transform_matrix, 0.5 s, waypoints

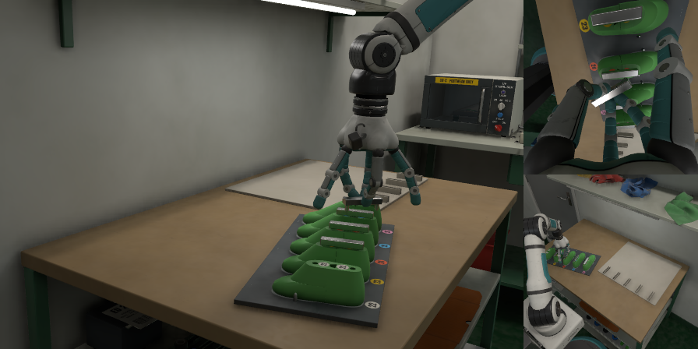R 482 423 126, 1 -1 -100, 72 -69 1, 11, tips 0 -15 147, 94 -30 143, 8 10 146, -7 10 146, -89 -29 145. Base. Camera 135 1314 385, 52 -82 -23, -84 -54 3
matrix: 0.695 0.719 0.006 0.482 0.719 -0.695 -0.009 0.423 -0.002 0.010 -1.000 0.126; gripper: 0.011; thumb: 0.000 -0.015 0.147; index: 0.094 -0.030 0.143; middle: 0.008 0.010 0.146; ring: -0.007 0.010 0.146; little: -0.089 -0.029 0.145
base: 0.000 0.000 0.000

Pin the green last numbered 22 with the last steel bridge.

matrix: 0.945 0.326 0.008 0.454 0.326 -0.945 -0.008 0.577 0.005 0.010 -1.000 0.121; gripper: 0.000; thumb: 0.000 -0.003 0.140; index: 0.095 -0.031 0.143; middle: 0.008 0.002 0.142; ring: -0.007 0.000 0.142
